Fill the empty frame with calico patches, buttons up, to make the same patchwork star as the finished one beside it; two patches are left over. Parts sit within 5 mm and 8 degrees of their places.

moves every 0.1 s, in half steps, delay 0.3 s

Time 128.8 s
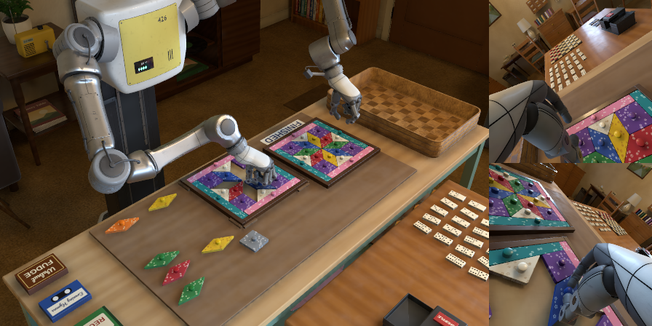C537 R509770577503600500597497477002t518537622i519563623m507547574r489545565e405728541 L577741623500600500424500565011t517468622i518430624m507453580r489456571e551636708

R497498501t500500501i500500501
Rt500499500i500501500
hold
Rt500499499i500501499
R497498501t500498500i500502500
R497488498t499495500i499505500
R496476495500502500500t499496500i499504500
R488466481500508500500i499503500m500500503r500499503
R479464462500516500500m500500504r500499504e487478478
R466470435500524500500i500501501m499500504r500499504
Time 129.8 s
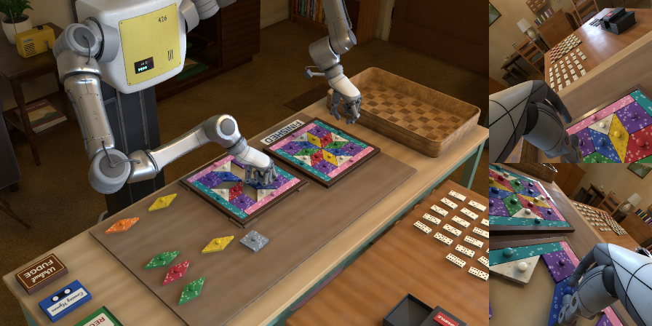C537 R509768577503600500597497477008t517533622i519568623m507547574r489545565e405727540 L577741623500600500424500565011t517468622i518430624m507453580r489456571e551636708

R458484411499534502500m499500503r500500503
R450496400501540503500r500500502
R450498397501542503500
R450498397500540500500m500500501e451494485
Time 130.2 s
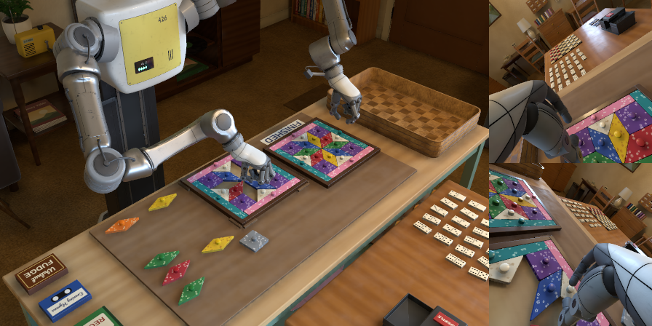C537 R506763570503600500594498467010t517532622i518570623m507547578r489544569e402724537 L577741623500600500424500565011t517468622i518430624m507453580r489456571e551636708

R450500397499540502500e454492484
R448500396499542502500e457490486
R448498396499542502500
R450498400499540502500
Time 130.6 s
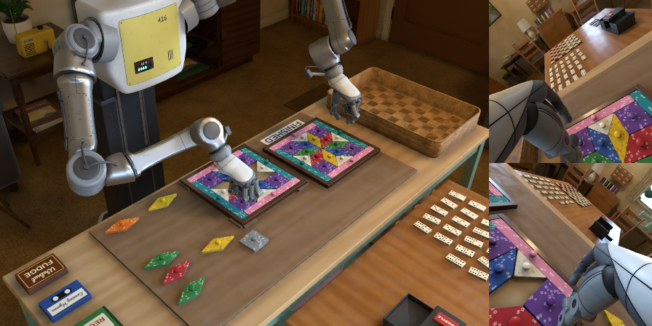C537 R494762547501600500579499439011t517532622i518570624m506547580r489544571e388723533 L577741623500600500424500565011t517468622i518430624m507453580r489456571e551636708

R452500406499540502500
R460506420499538502500
R471520443500532500500
R482524468500522500500e500508504
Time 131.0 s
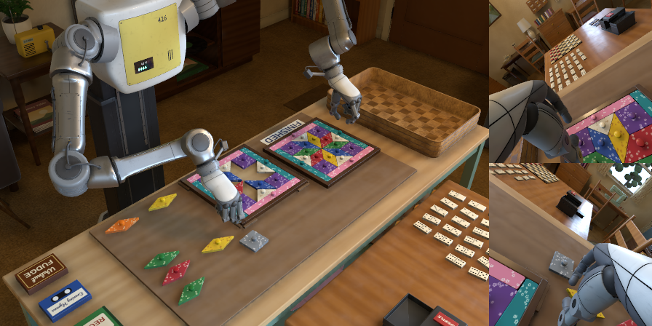C537 R485762529500600500562500421011t517532622i518570624m506547580r489544571e382722531 L577740623500600500424500565011t517468622i518430624m507453580r489456571e551636708

R493514489
R498502499497502501500
hold
hold
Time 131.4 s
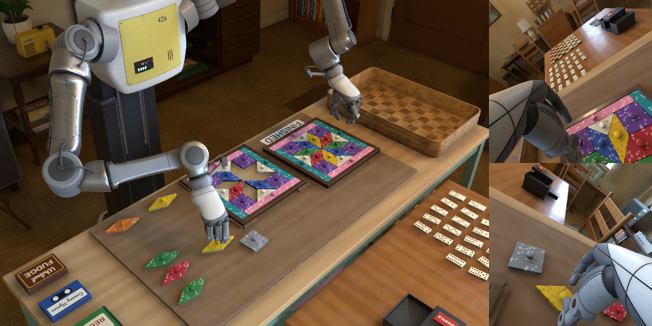C537 R479766516500600501541501409011t517532622i518570624m506547580r489544571e379723532 L577741623500600500424500565011t517468622i518430624m507453580r489456571e551636708

R500516500t500502501i500496500
R500530500t501504501i500495500
R497530501i500495500
R497516501t501505500i500494500
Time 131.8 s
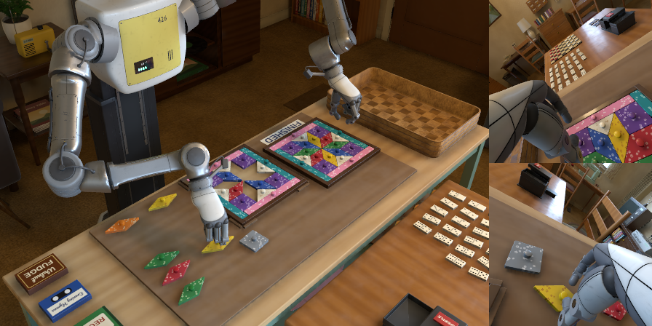C537 R479766516500600500541500409011t517532622i518570624m506547580r489544571e379724532 L577740623500600500424500565011t517468622i518430624m507453580r489456571e551636708

Rt501506500i501494500
Rt500501500
hold
R497502501500500500500t500504498i500497498m500500499r500500499
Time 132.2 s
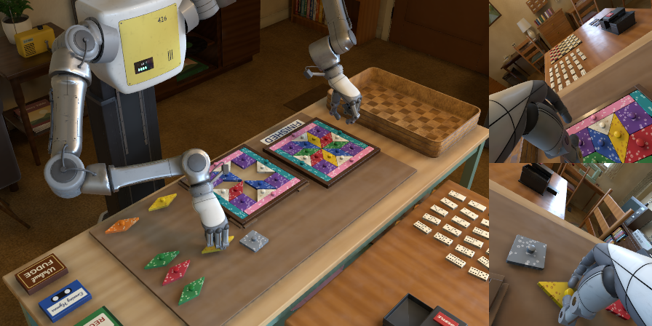C537 R479771515500600500541500409003t517536623i519564624m507547580r489544571e379725533 L577740623500600500424500565011t517468622i518430624m507453580r489456571e551636708

R497492501t501506498m500500497r500500497
R497480505500498500500m500500496
R499464518500492500500r500500497
R502456536500484500500m500500497r500501497
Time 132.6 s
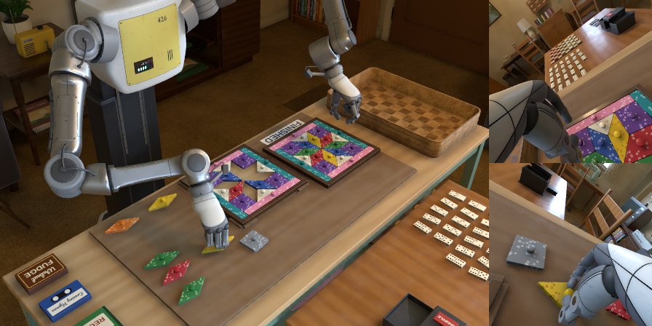C537 R479771516500600500541500409002t517536623i519562624m507547579r489544570e379725533 L577741623500600500424500565011t517468622i518430624m507453580r489456571e551636708

R506452560500474500500e503480488
R511454579500464500500e504480489
R512470589500458500500e506490494
R512488593500458500500e504500500
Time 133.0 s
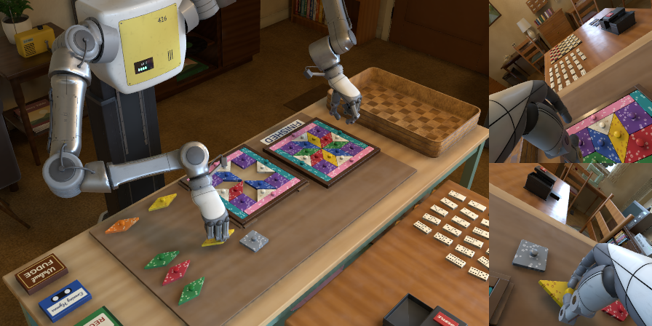C537 R480764520500600499548499412001t518538622i519563624m507547575r489544566e379723531 L577740623500600500424500565011t517468622i518430624m507453580r489456571e551636708

R512498593501458498500e508504502
R513498592501458498500e511504502
R511500591501458498500e514504504
R510500592503458499500
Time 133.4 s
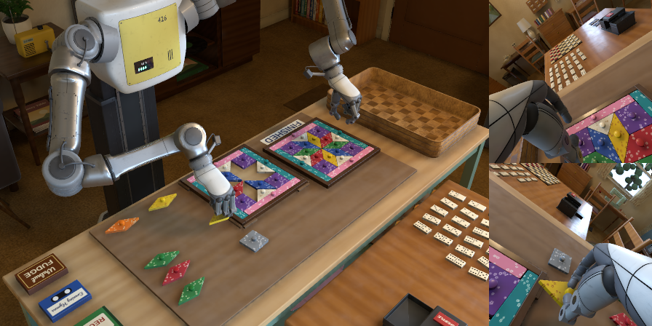C537 R483759538500600498571499429001t518538622i519563624m507547574r489545566e380722531 L577740623500600500424500565011t517468622i518430624m507453580r489456571e551636708

R510498592503458499500
R510500592500458500500
R511500591500458500500
R511498591503458499500
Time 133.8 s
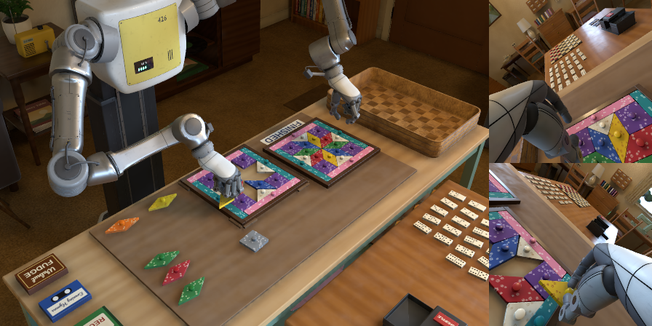C537 R485759557501600499588498453001t518538622i519563624m507547574r489545566e383723532 L577740623500600500424500565011t517468622i518430624m507453580r489456571e551636708

R511498591503460499500e536496503
R511498591501458498500
R511498586501458498500
R511500579503460499500
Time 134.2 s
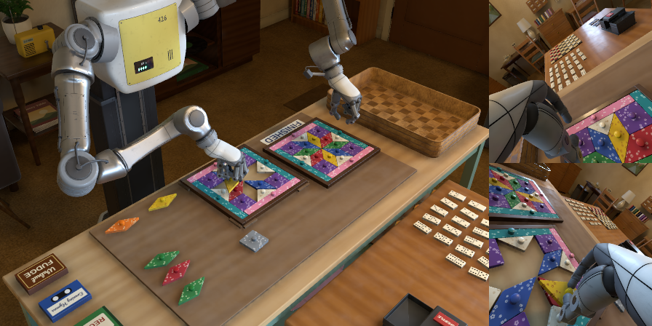C537 R488759573502600499597498477001t518538622i519563624m507547574r489545566e388723533 L577741623500600500424500565011t517468622i518430624m507453580r489456571e551636708

R506518560503466499500t500503499m500500499
R504532540501472498500
R498526520
R497510505
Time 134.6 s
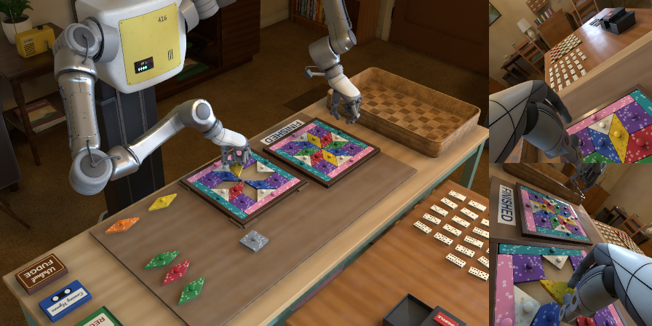C537 R491759591502600500600498506001t518538622i519563624m507547574r489545566e396723534 L577741623500600500424500565011t517468622i518430624m507453580r489456571e551636708

R497500501
hold
R497498501500498500500
R497506501501492498500
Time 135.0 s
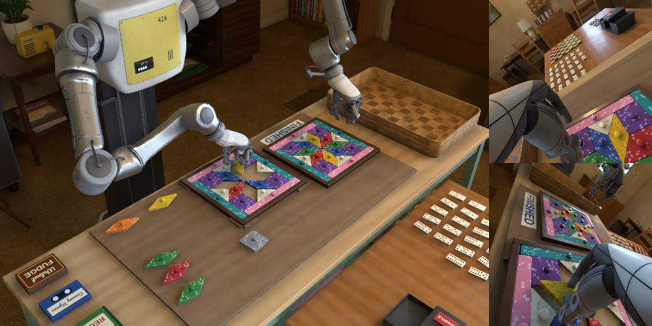C537 R492764596503600501598497519001t518538622i519563624m507547573r489545566e397724535 L577741623500600500424500565011t517468622i518430624m507453580r489456571e551636708

R497516501501488498500
R498516499501492498500
R498510499
R497510501
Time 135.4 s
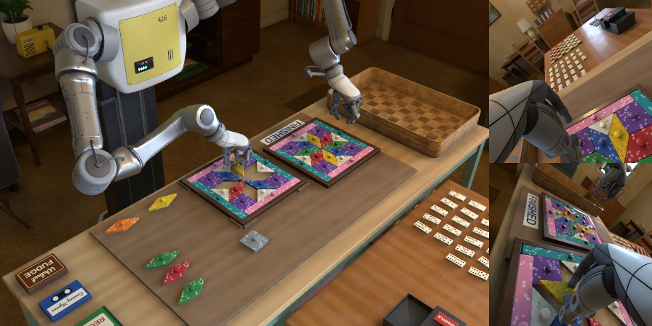C537 R492766596503600501597497523001t518538622i519563624m507547573r489545566e396724535 L577741623500600500424500565011t517468622i518430624m507453580r489456571e551636708

R497510501
R496510502
R493508503500502500500
hold
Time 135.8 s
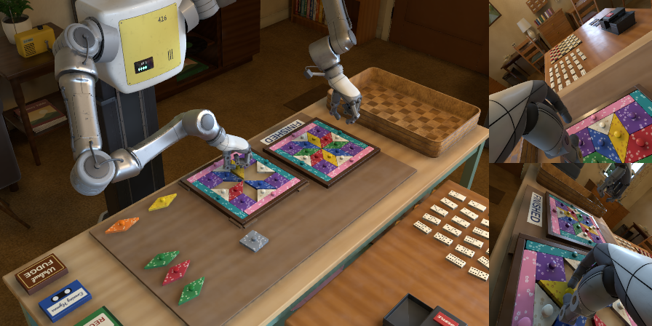C537 R492768596503600501597496524001t518538622i519563624m507547573r489545566e396725535 L577741623500600500424500565011t517468622i518430624m507453580r489456571e551636708

hold
hold
hold
hold
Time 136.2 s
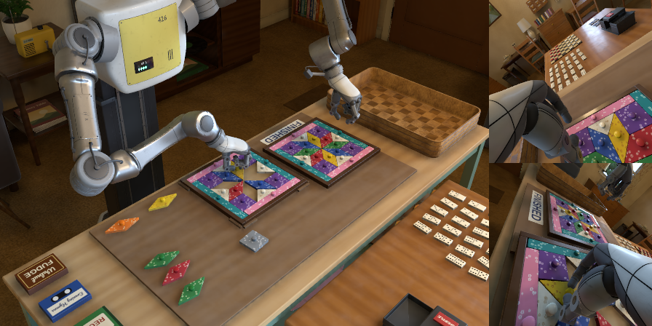C537 R491769597503600501597497523003t517537622i519564624m507547573r489545566e395726536 L577741623500600500424500565011t517468622i518430624m507453580r489456571e551636708

Rt500502500i500498500
R497498501t500501500i500499500
Rt500499500i500501500
hold
R498498499t500499500i500501500
R498494499t500498500i500502500
R497484498t499494500i499506500
R493472491500498500500t499495500i499505500m500500502r500499503
R483464471500496500500m500500505r500499504
R472466446500492500500m500500505r500499504
R459478421500488500500m500499503r500500503e439428447
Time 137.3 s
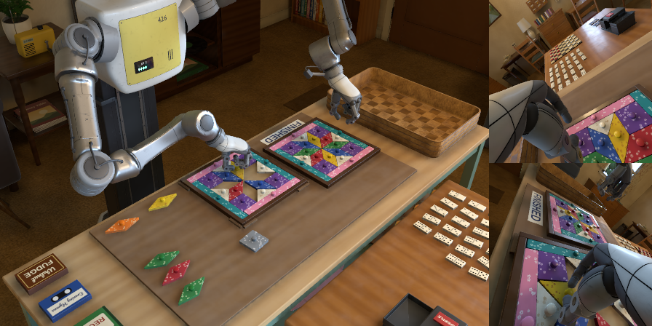C537 R491768597503600501597497523006t517534622i519567624m507547573r489545566e395725536 L577741623500600500424500565011t517468622i518430624m507453580r489456571e551636708

R449490402500484500500m500500502r500500502
R446496395500484500500t500501500
R446498395499484502500m500501502
R446500395499484502500
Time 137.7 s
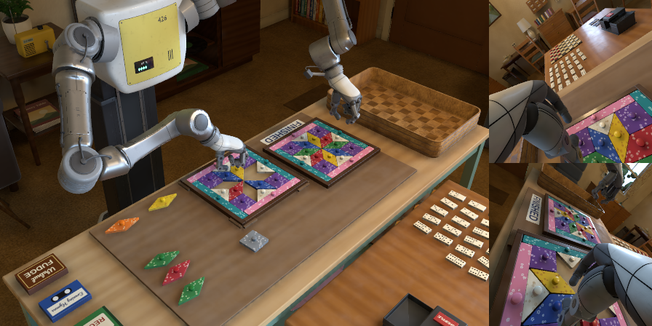C537 R485762584503600501595497530011t516531622i518570624m507546578r489544571e383711525 L577741623500600500424500565011t517468622i518430624m507453580r489456571e551636708

R446498395499484502500
R446500393501484503500
R447498394501484503500
R447498394499484502500
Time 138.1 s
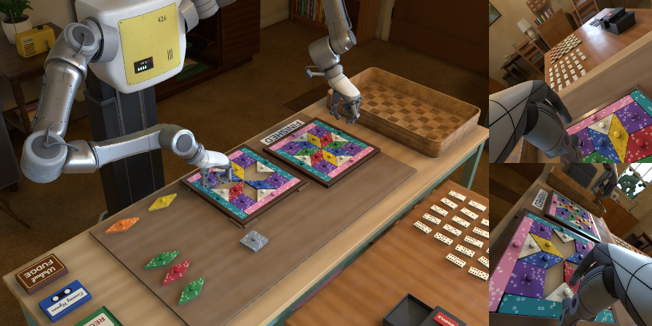C537 R475762566503600501592497540011t517532622i518570624m507547580r489544571e371698520 L577740623500600500424500565011t517468622i518430624m507453580r489456571e551636708

R446498395499484502500
R447498398499484502500
R447498398498482503500
R447498398498482503500
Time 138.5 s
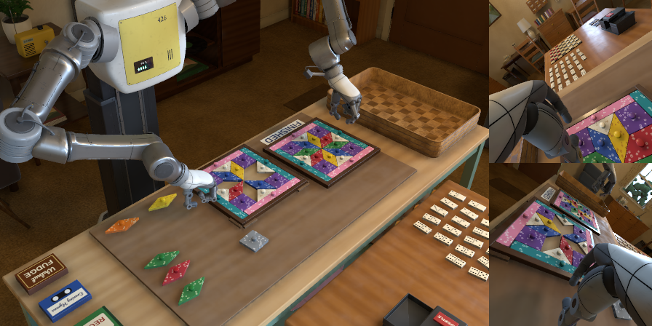C537 R464762544502600501587498550011t517532622i518570624m507547580r489544571e362680517 L577740623500600500424500565011t517468622i518430624m507453580r489456571e551636708

R446500400501482503500
R448500404501484503500
R453502411499484502500
R464514432499486502500e518514497
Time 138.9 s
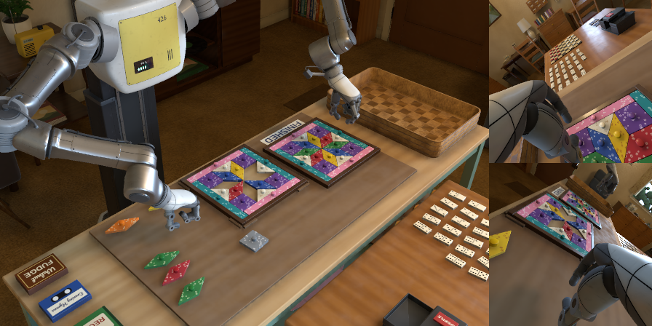C537 R452762520501600500580499561011t517532622i518570624m507547580r489544571e355675518 L577740623500600500424500565011t517468622i518430624m507453580r489456571e551636708

R475526457498488503500e523520497 L499498502
R488520481e517518499
R496508495e513510498
hold
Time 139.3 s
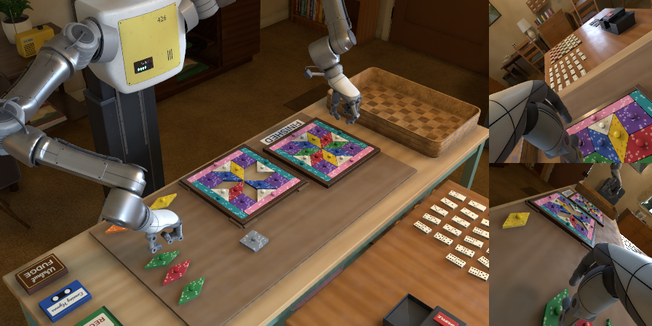C537 R444763504501600501574499568011t517532622i518570624m507547580r489544571e355677518 L577740623500600500424500565011t517468622i518430624m507453580r489456571e551636708

hold
R498498503500500500500
hold
R499508502t501504500i501496500
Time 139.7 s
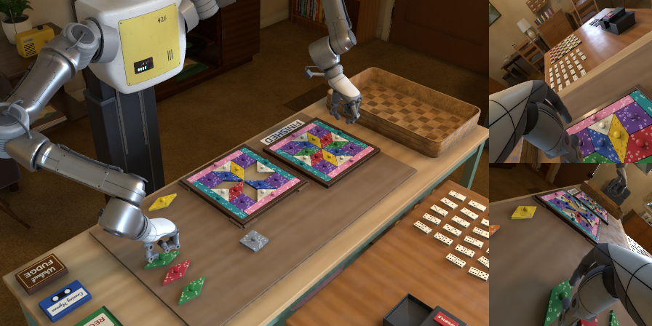C537 R443766501500600500572500570011t517532622i518570624m507547580r489544571e357679518 L577740623500600500424500565011t517468622i518430624m507453580r489456571e551636708

R499526502500498500500t501505500i501495500
R499532502t501505500i501495500
R499522502t501505500i500495500
R499508502t501505500i500495500
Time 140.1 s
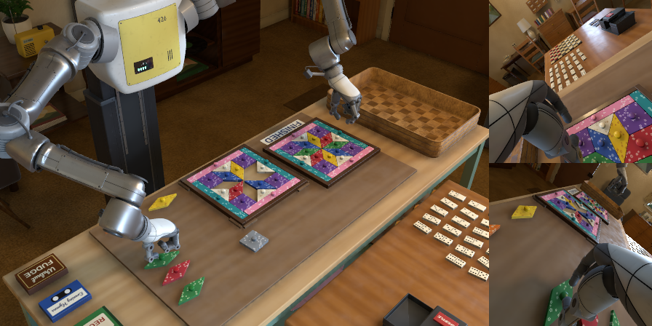C537 R443768502500600500571500570006t517535623i519567624m507547580r489544571e357680518 L577740623500600500424500565011t517468622i518430624m507453580r489456571e551636708

Rt500501500i500495500
Rt500503499i500498499m500500499
Rt500504498m500500497r500500497
R497498501m500500496
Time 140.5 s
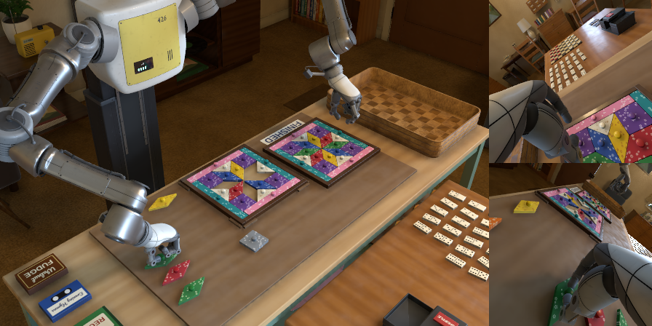C537 R443771502500600500571500571002t517537623i519564624m507547580r489544571e358682518 L577740623500600500424500565011t517468622i518430624m507453580r489456571e551636708

R497486501r500500497
R503470511m500500497r500500497
R513458529500502500500
R526452553500504500500
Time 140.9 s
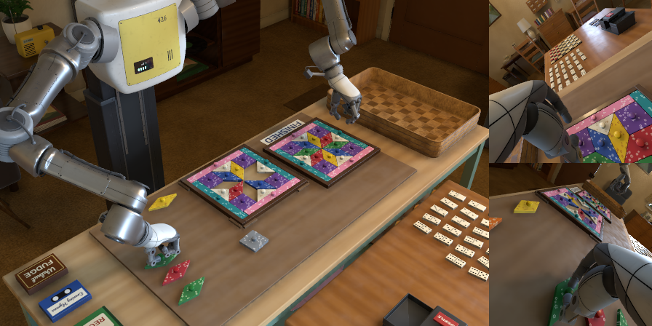C537 R443771502500600500571500571002t518538622i519564623m507547577r489544569e358682518 L577740623500600500424500565011t517468622i518430624m507453580r489456571e551636708

R538452577501506498500e502466497
R547462593501508498500
R550478600501510498500
R550492600501508498500
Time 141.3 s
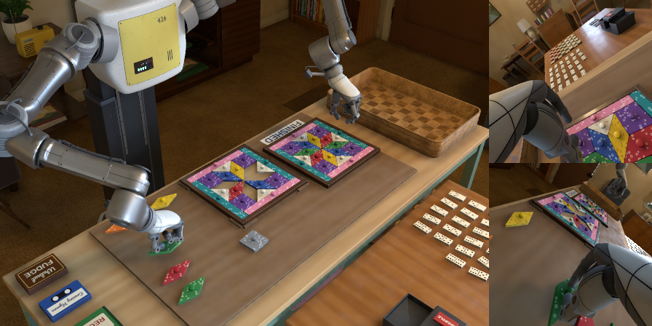C537 R446763509500600500572500569001t518538622i519564624m507547575r489544566e356678518 L577740623500600500424500565011t517468622i518430624m507453580r489456571e551636708

R550498600501508498500
R550500600501508498500
R549500602503508499500e545512495
R548498599501508498500
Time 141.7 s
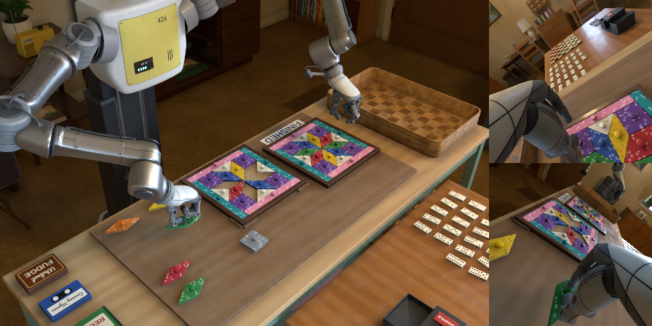C537 R457759528500600500576500565001t518538622i519564624m507547575r489544566e359674517 L577740623500600500424500565011t517468622i518430624m507453580r489456571e551636708

R548498599501510498500
R550498600502510497500
R548500599502508497500
R545500595501508498500
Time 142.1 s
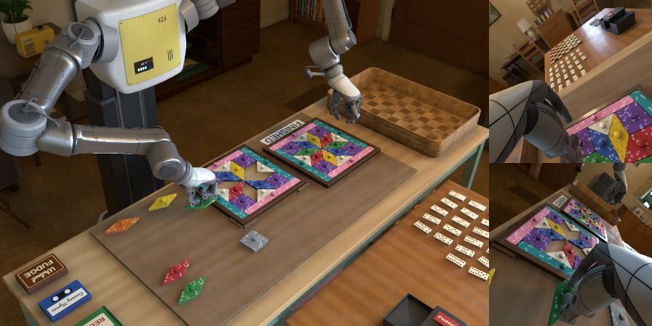C537 R468759548500600501580499560001t518538622i519564624m507547575r489544566e367676516 L577740623500600500424500565011t517468622i518430624m507453580r489456571e551636708

R545498592501510498500
R537508578501508498500
R527528556501506498500t500503499i501497498m500500499r500501499
R514532532501504498500
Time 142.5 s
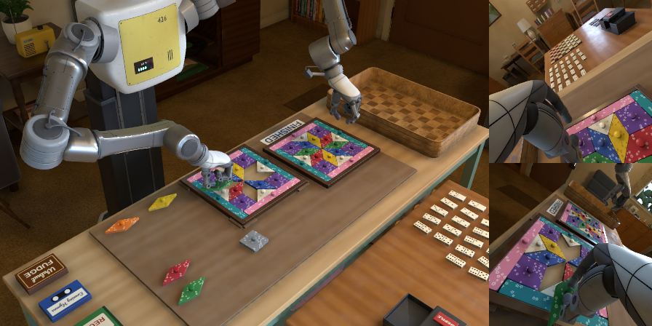C537 R479759570501600502584498554001t518538622i519564624m507547575r489544566e381690518 L577740623500600500424500565011t517468622i518430624m507453580r489456571e551636708

R503518514
hold
R497498501
hold
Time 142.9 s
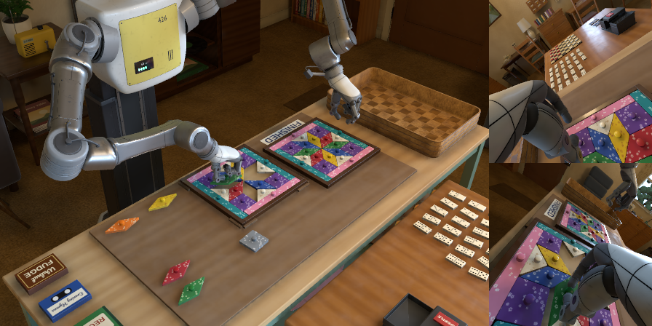C537 R483764578501600502586498552001t518538622i519564623m507547574r489545565e386699520 L577741623500600500424500565011t517468622i518430624m507453580r489456571e551636708

R497504501
R496512500499502497500
R496516500
R496514500500502500500
R498510499
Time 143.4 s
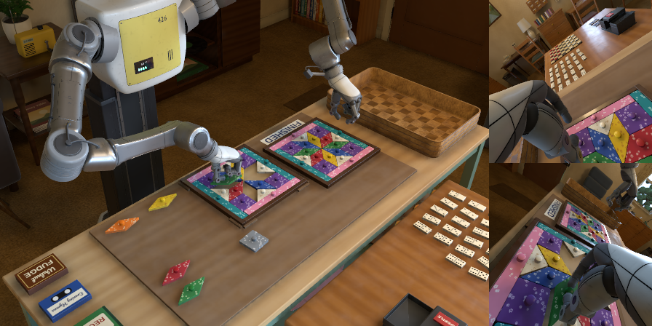C537 R483764578502600502586497552001t518538622i519564623m507547574r489545565e386700521 L577740623500600500424500565011t517468622i518430624m507453580r489456571e551636708

R498512499
R497510501
R497510501
hold
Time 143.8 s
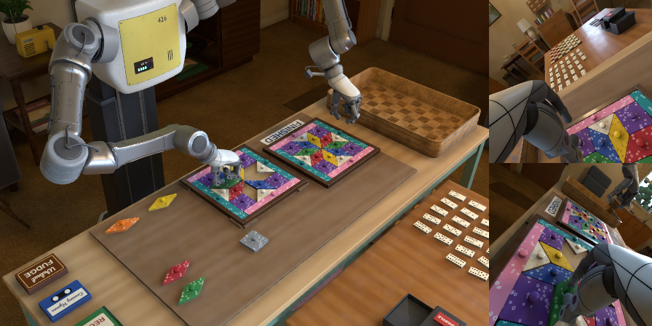C537 R483768578502600502586497551001t518538622i519564623m507547574r489545565e385703522 L577740623500600500424500565011t517468622i518430624m507453580r489456571e551636708

hold
Rt499502499i500497499
hold
hold
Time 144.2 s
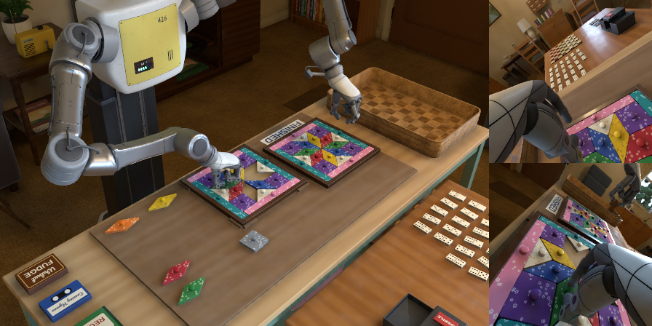C537 R483769578502600502586497551001t518538622i519564623m507547574r489545565e385704522 L577740623500600500424500565011t517468622i518430624m507453580r489456571e551636708

Rt500502500i501499500
Rt500501500i501500500
Rt500499500i500501500
R497498501
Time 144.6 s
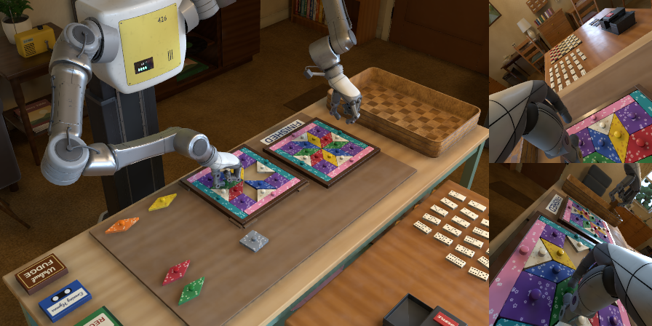C537 R483769578502600502586497551002t518537622i519564623m507547574r489545565e385704522 L577740623500600500424500565011t517468622i518430624m507453580r489456571e551636708

R497496501t500499500i500501500
R497494501t500499500i500502500
R496484500t499496500i499504500
R489472498500498500500m500500502r500500502
R471466490500494500500m500500504r500499504
R450466482500488500500t500498500m500500505r500499504
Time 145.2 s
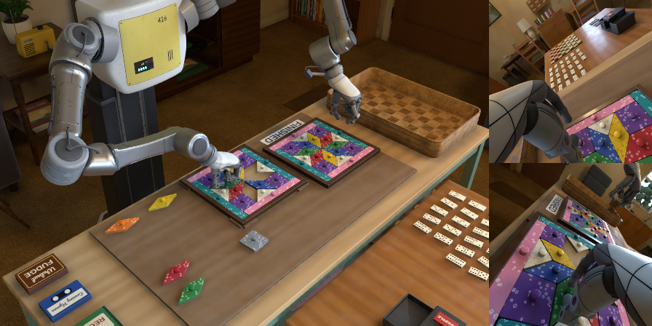C537 R483769578502600502586497551004t517536622i519566623m507547574r489545565e385704522 L577740623500600500424500565011t517468622i518430624m507453580r489456571e551636708

R428478473500484500500r500499504
R413492466499480502500m500500502
R405500464499478502500
R405498464499476502500m500500501e438422491
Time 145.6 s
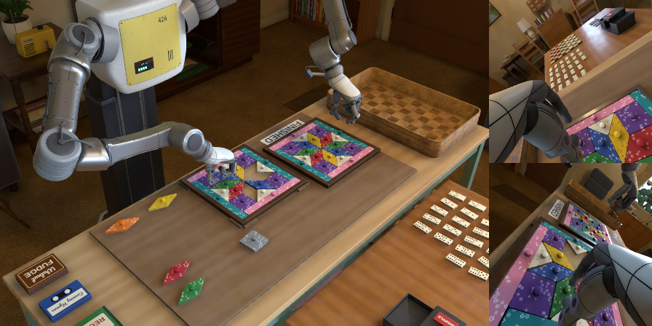C537 R476762575502600502583497555010t517532622i518569623m507547578r489544569e377694519 L577741623500600500424500565011t517468622i518430624m507453580r489456571e551636708

R405498464499476502500e440418494
R407498465498478503500e444424499
R408500466500478504500e449436504
R416502468500478504500
